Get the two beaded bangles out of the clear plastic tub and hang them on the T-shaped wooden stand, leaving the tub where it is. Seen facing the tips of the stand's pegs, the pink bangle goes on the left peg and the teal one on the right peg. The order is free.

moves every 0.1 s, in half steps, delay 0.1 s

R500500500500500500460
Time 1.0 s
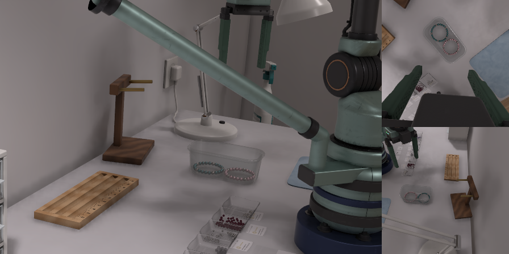C516 R529559570500600500591500541080

R498506500500504500460
R496512502500512500460
R493526505500524500461
R489542509500538500500
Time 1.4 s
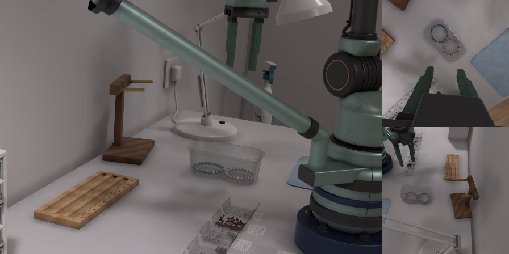C516 R529561570500600500594500535040

R485552512500546500500
R485556512500550500500
R485556512500552500500
R483556512502552500500
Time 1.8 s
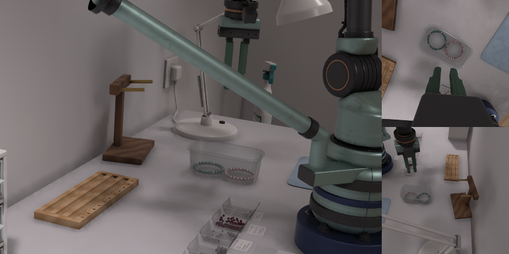C516 R526572573501600499600499500015

R483556512502552502500
R485556512502554502500
R485556512500554500500
R483556512500552500500
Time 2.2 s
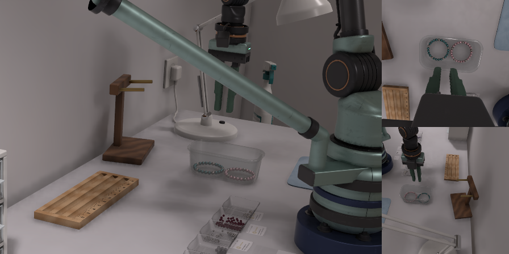C516 R522585575500600500592500460015

R483554512500550500500
R485552510502550502500
R489542507502540502500
R493528505500526500500
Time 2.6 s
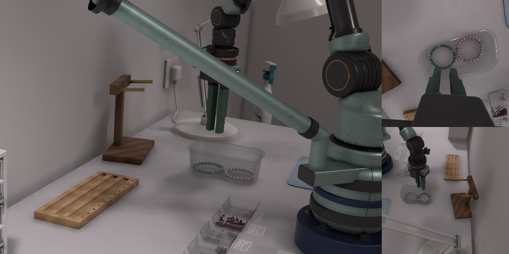C516 R519597577500600500571500429015

R495514505500514500500
R498504502
hold
hold
R500502500
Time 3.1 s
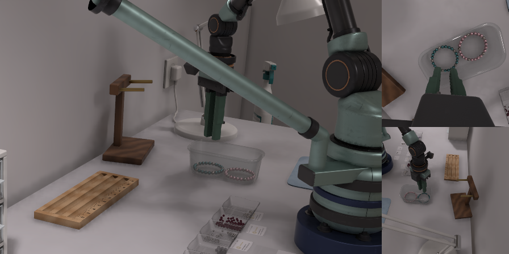C516 R518600578500600500564500423015

R500516500
R498534502
R498556502
R498572502
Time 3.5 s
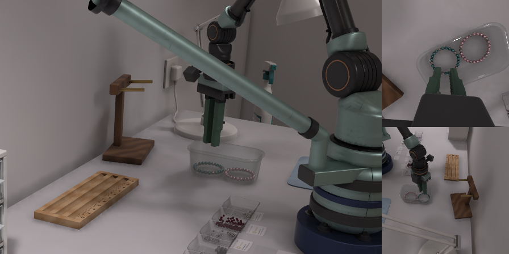C516 R518605578500600500564500423015

R498564500
R498544500
R500528500
R500520500
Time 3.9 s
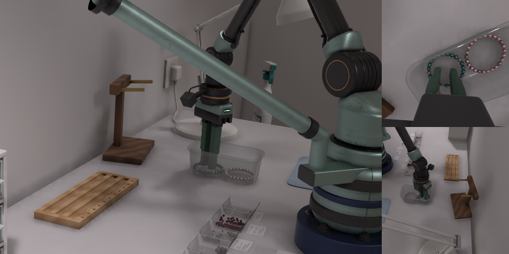C516 R518618578500600500564500423015

R500512500
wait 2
R502502500500502500540
hold
R500508500502500502500
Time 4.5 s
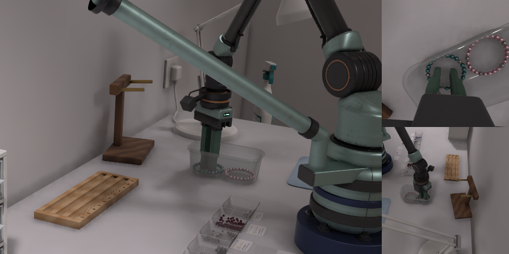C516 R518619579500600500564500423015

R498514500504500503500
R496518500509500507500
R496518500513502510500
R494516501518502512500
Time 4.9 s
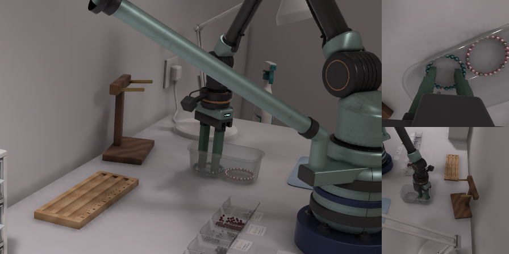C516 R518619579498600502563503423031

R494516503520504516500
R494514503522506517500
R494512503524508519500
R494510503527508521500
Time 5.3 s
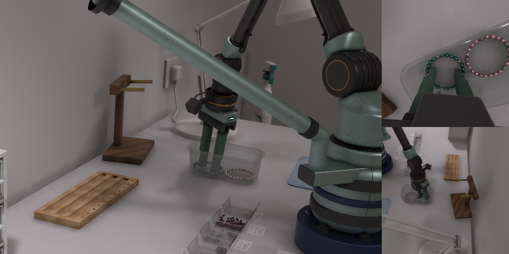C516 R518618579492599511562513423030

R494508503529508523500
R496504500527510523500
R505506489520510520500
R505508491
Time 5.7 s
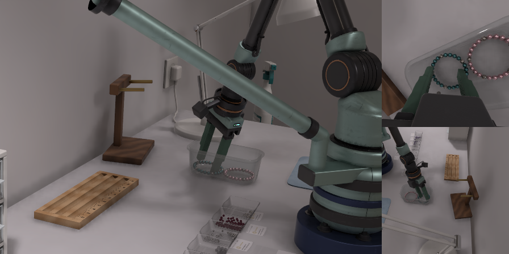C516 R517617580480594528556534424042

R503510494507504505500
R503512494502502504500
hold
hold
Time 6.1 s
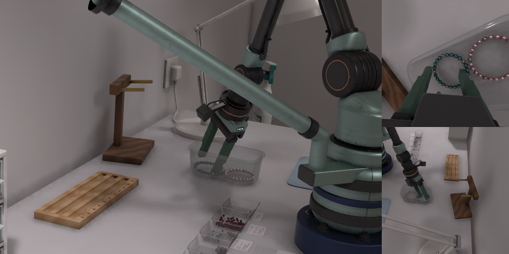C516 R517616579476591534551541425047

hold
hold
hold
hold
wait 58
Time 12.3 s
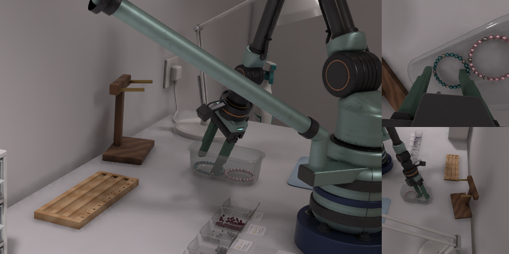C516 R517616579476591534551541425047

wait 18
R502508498500500500468
R500502500498500498500
R500502500493498495500
R500502500487498490500
R502502498480498484500
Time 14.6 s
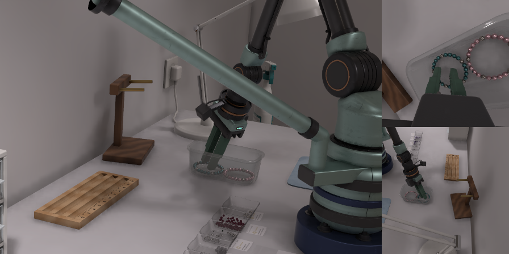C516 R517616579478592531552538424015

R502504498476496481500
R502506496473496479500
R502506496474496481500
R502506496478498485500
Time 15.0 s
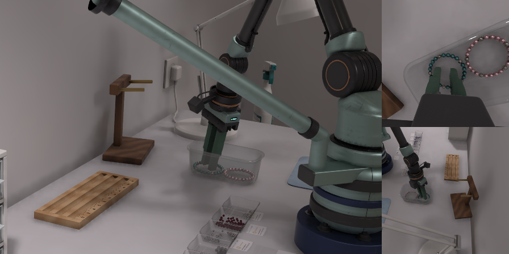C516 R518617579490599513558516420015

R502508498482498488540
R500508500491500493500
R500506500498500498500
hold
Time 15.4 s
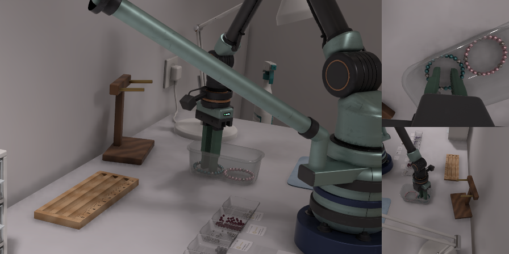C516 R518619578500600500560500420030

R500504500500500500500
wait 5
R500510500
R500518500502500502500
R498520502506500503500
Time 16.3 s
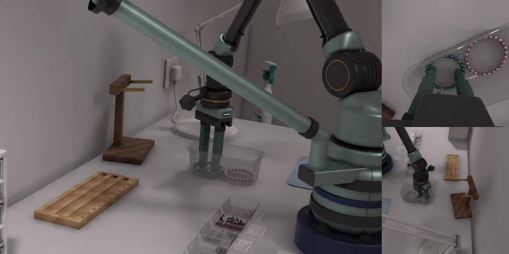C516 R518619578500600500560500420032

R498522502509502505500
R498522504509502507500
R498520504511502507500
R498520504511502509500
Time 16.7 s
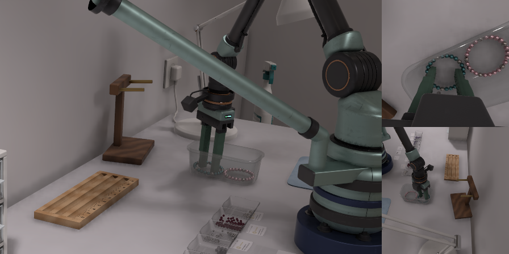C516 R518619578497600505559506420032

R498520504511502509500
R498518504513504510500
R497518506516504512500
hold
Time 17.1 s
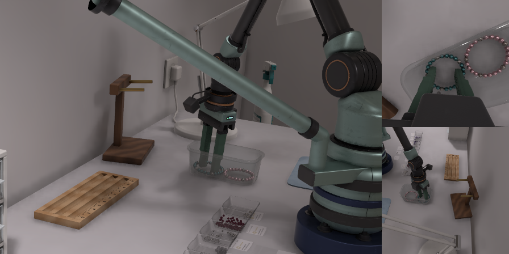C516 R518619578494600508558510419032

R497518504511502509500
hold
hold
hold
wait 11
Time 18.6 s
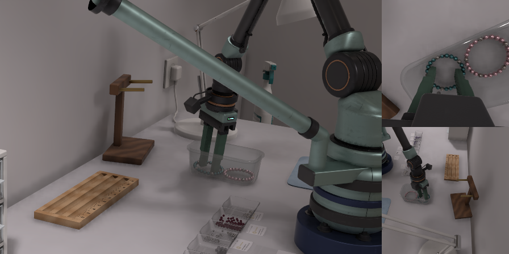C516 R518618578493599510558512419032

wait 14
R497520504509502507500
R495522507511502507500
R495522509511502509500
R495522509513502510500
R495520509516502512500
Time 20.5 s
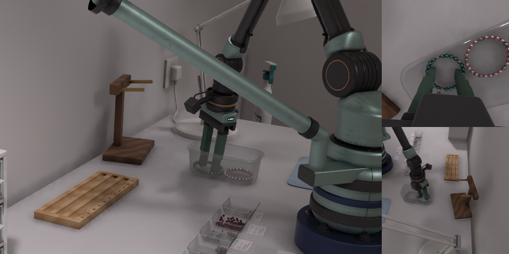C516 R518618579492599511557513419032

R495520509516502512500
R495520509516502512500
R495520509518504512500
R495520509518504514500
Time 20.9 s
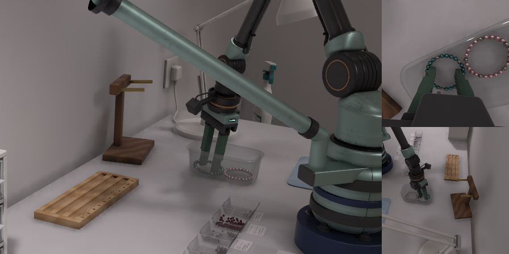C516 R518618579490598514556517419033

R495520509516502512500
hold
hold
R494522503509500507500
